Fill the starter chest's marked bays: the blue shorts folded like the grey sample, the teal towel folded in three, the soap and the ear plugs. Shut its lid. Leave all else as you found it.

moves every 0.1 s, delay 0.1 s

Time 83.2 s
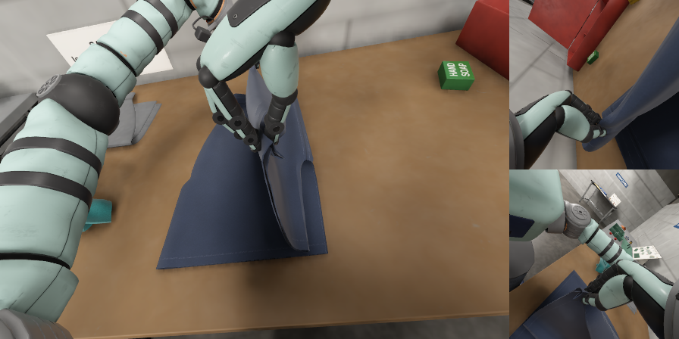C550 R500534289500600500400500494000t513530605i518542606m504543606e583518262 L495565388499599514403503477000t512472605i518460605m503459605e437538317 E526532

hold
hold
hold
hold
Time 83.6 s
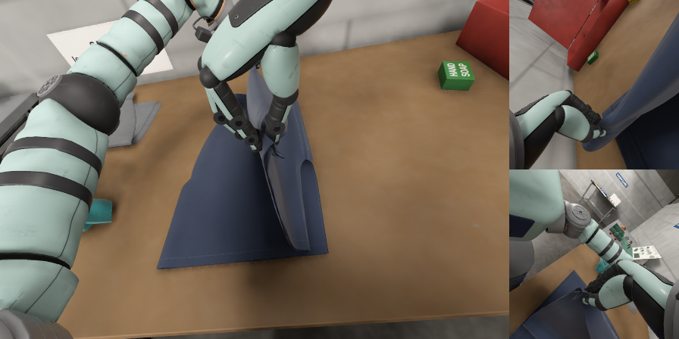C550 R500534289500600500400500494000t513530605i518542606m504543606e582518262 L495565388499599514403502477000t512472605i518460605m503459605e436538317 E526532

hold
hold
hold
hold
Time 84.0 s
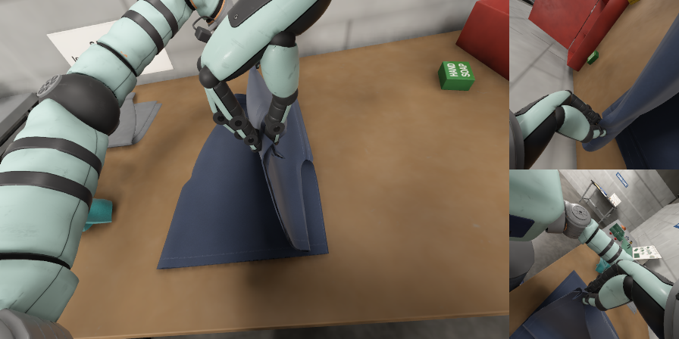C550 R500534289500600500400500494000t513530605i518542606m504543606e583519262 L495565388499599514403502477000t512472605i518460605m503459605e436538317 E526532

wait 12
R502498498 L503497498
R504498498 L505496498
R506497498 L508495498
R507497498 L510494498
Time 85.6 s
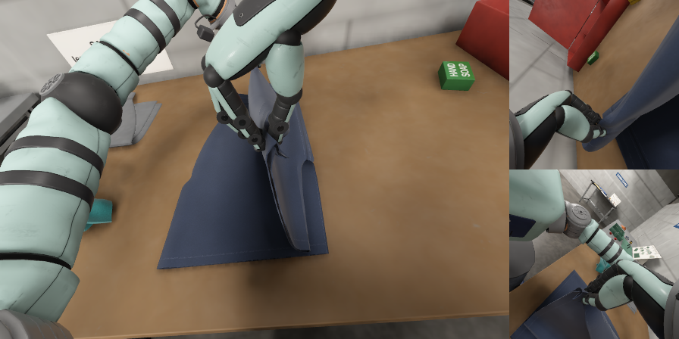C550 R502534289500600500400500494000t513530605i518542606m504543606e584519261 L497564388499599514403502477000t512472605i518460605m503459605e439538318 E526532

R508497498 L511493498
R508497498 L511493498
R508497498 L512492499
R508496498 L512492499
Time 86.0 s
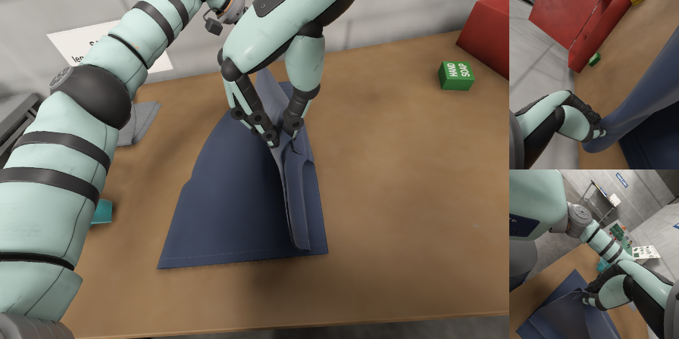C550 R505533289500600500400500494000t513530605i518542606m504543606e586519260 L502562389499599514403502477000t512472605i518460605m503459605e444536318 E526532

R509496498 L512493498
R508497498 L512493498
R507497498 L510494498
R507497499 L509494498
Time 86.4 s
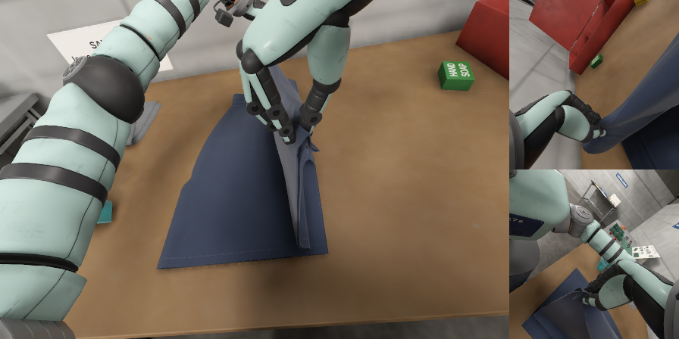C550 R508533289500600500400500494000t513530605i518542606m504543606e588519259 L507560389499599514403502477000t512472605i518460605m503459605e450534318 E526532

R505498499 L506495498
R503498498 L504497498
L502497497
R501498498
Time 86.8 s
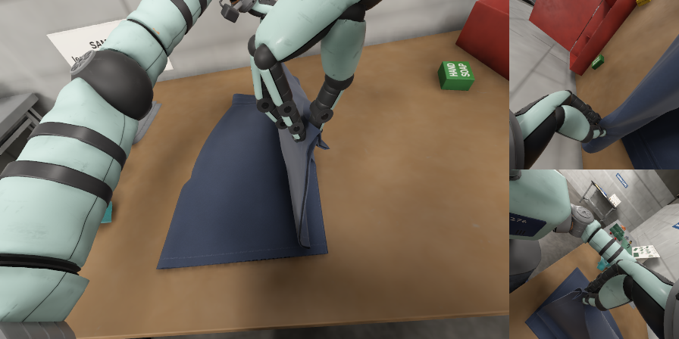C550 R510532289500600500400500494000t513530605i518542606m504543606e589519259 L509559389499599514403502477000t512472605i518460605m503459605e452533318 E526532

L500498497
hold
hold
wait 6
R502497498 L502497497502500500500
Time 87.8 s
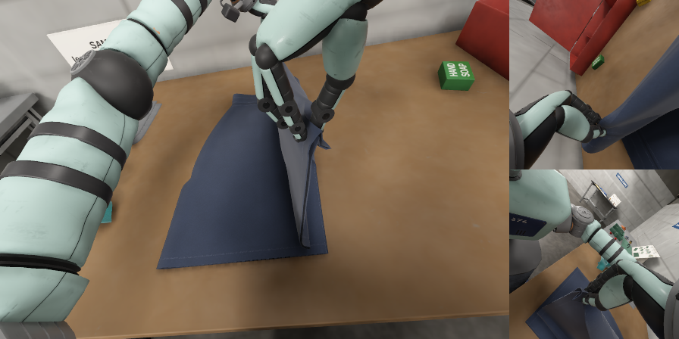C550 R510532289500600500400500494000t513530605i518542606m504543606e589519259 L509559389499599514403502477000t512472605i518460605m503459605e452533318 E526532

R504495498 L504496497503500500500
R505492498 L506494497504500500500
R506491498 L508493497505500500500
R508490498 L509492497506500501500
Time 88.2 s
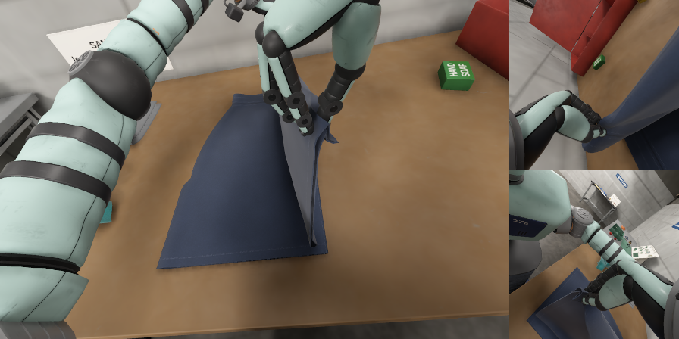C550 R512530288500600500400500494000t513530605i518542606m504543606e590518258 L511557390499598520403504478000t512472605i518460605m503459605e452533318 E526532

R508490497 L509492497507500501500
R507490497 L509492496506500500500
R506492498 L507493497505500499500
R505493498 L505495498504500500500
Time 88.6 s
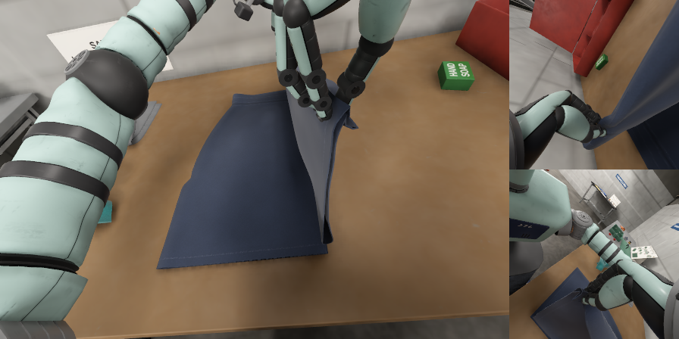C550 R515527288500600500400500494000t513530605i518542606m504543606e591516256 L515555390498596527403505478000t512472605i518460605m503459605e451533318 E526532

R504495498 L504496498503500500500
hold
hold
hold
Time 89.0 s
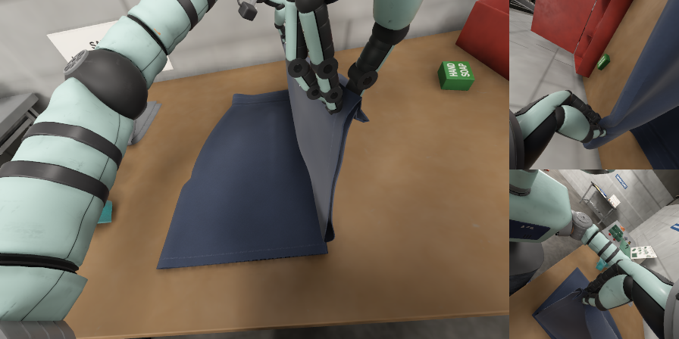C550 R516526288500600500400500494000t513530605i518542606m504543606e591516256 L516554390498595531403506478000t512472605i518460605m503459605e450533318 E526532

hold
R500498498
R499498498
L499498498
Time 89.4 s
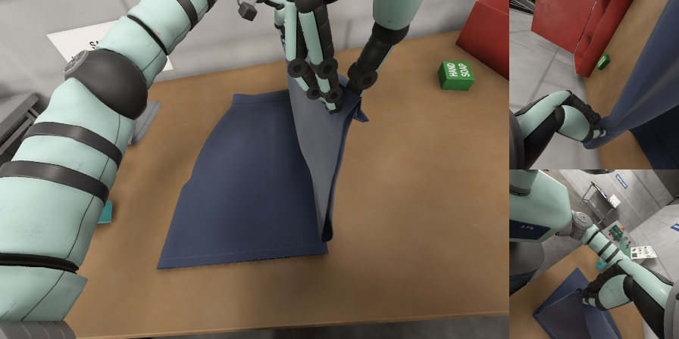C550 R516526288500600500400500494000t513530605i518542606m504543606e591515256 L516554390499595531403506478000t512472605i518460605m503459605e450533318 E526532

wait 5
Rt506542474
hold
hold
R500501499 L500499498
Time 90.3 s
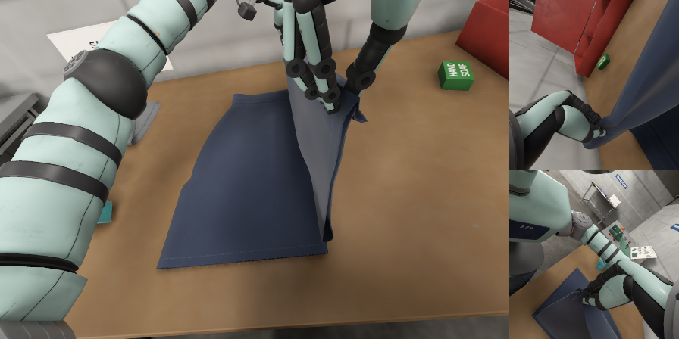C550 R516526288500600500400500494000t513530605i518542606m504543606e591515256 L516554390499595531403506478000t512472605i518460605m503459605e450533318 E526532

R499504499 L499500499
R498507499 L498501499500501499500
R495509498 L497502499
R490511498501500499500 L495504498500501498500
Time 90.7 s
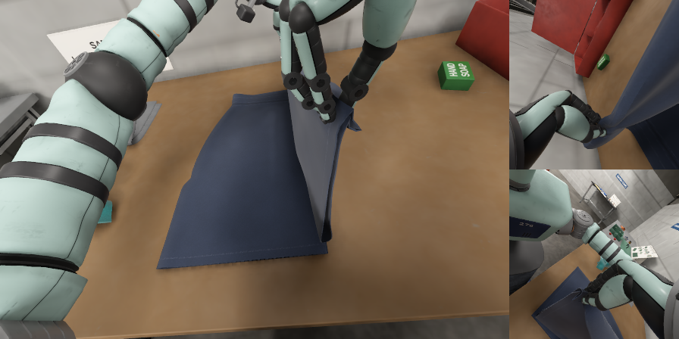C550 R514529288500600500400500494000t513530605i518542606m504543606e591518257 L515555390500595531402506479000t512472605i518460605m503459605e450534318 E526532

R486512498501500498500 L492505497499502497500
R482513498 L488505498499502496500
R480514497500500498500 L488506498499502496500
R480514497 L488507498499502496500
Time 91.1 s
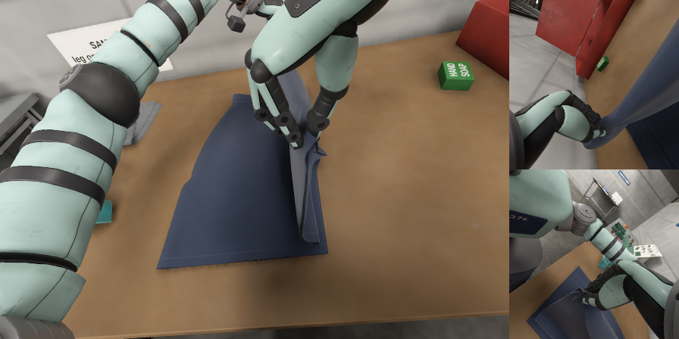C550 R507536288503600500400503494000t513530605i518542606m504543606e587519260 L511558390506595529402511482000t512472605i518460605m503459605e444537318 E526532

R481515497500500499500 L489507497499502496500
R482516498500500499500 L489507498499502496500
R482516498501500498500 L489508498499502496500
R482517497 L488509497499502496500
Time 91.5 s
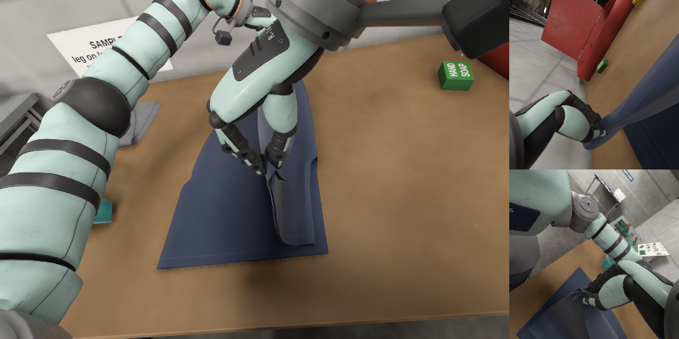C550 R499544288506600500400506494000t513530605i518542606m504543606e581522263 L506562390512595527403517484000t512472605i518460605m503459605e438542318 E526532

R481517497500500499500 L488509497499502496500
R482518497500500499500 L489509498499502496500
R482518498501500498500 L489509498499502496500
R482518498 L489510498499502496500
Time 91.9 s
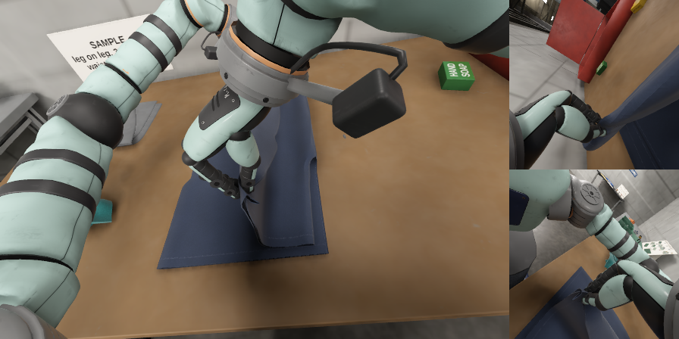C550 R491551287508600500400508494000t513530605i518542606m504543606e577524266 L502567389518595526403522487000t512472605i518460605m503459605e434545317 E526532

R482517497500500499500 L488509498499502496500
R484516497500500499500 L489508498499502496500
R486513498500500499500 L492506498499502497500
R490509498 L495504497499501498500
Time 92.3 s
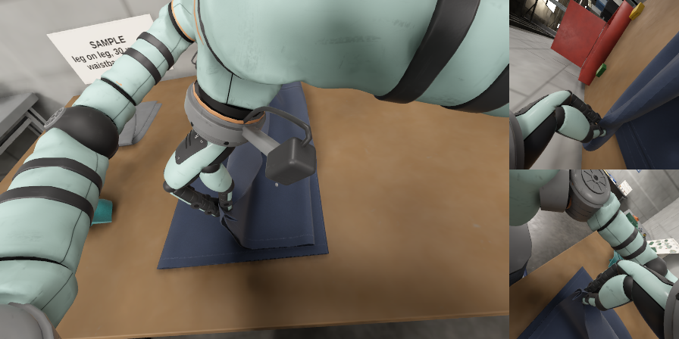C550 R483560287511599500401511494000t513530605i518542606m504543606e569528269 L497572389525594523405528489000t512472605i518460605m503459605e429550316 E526532

R494505498501500500500 L496502497
R497502498
hold
hold
